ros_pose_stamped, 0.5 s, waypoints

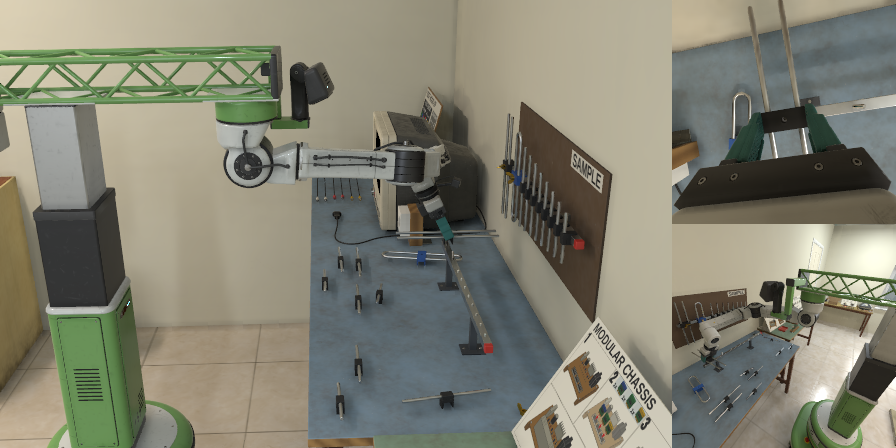R 852 371 157, 43 1 -90, 3 -100 0, 55. Base. Camera 540 -1680 978, -1 93 -36, 100 0 -2
pose: {position: {x: 0.8523, y: 0.3712, z: 0.1565}, orientation: {x: -0.975, y: -0.015, z: -0.221, w: 0.003}}
gripper: {position: 0.0551}
base: {forward: 0.0000, left: 0.0000, turn_left: 0.000}

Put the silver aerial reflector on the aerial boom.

pose: {position: {x: 0.8517, y: 0.3714, z: 0.1430}, orientation: {x: -0.975, y: -0.015, z: -0.221, w: 0.003}}
gripper: {position: 0.0450}
